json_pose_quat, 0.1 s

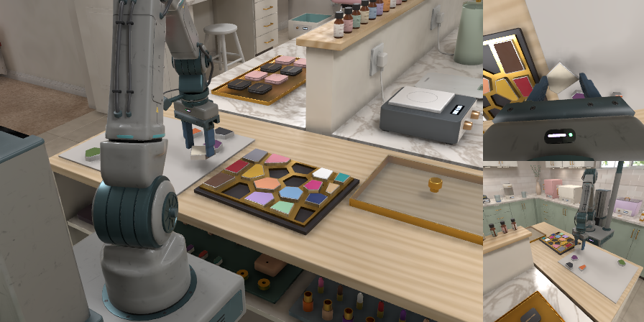R 450 198 59, 0 1 -100, 13 99 1, 63. Camera -381 -544 609, 71 53 -47, 57 -82 -5
{"arm": {"position": [0.450, 0.198, 0.059], "rotation": [0.002, 0.067, 0.998, 0.003], "gripper": 0.063}}

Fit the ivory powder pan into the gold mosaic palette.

{"arm": {"position": [0.429, 0.152, 0.059], "rotation": [0.001, -0.069, 0.998, -0.001], "gripper": 0.053}}
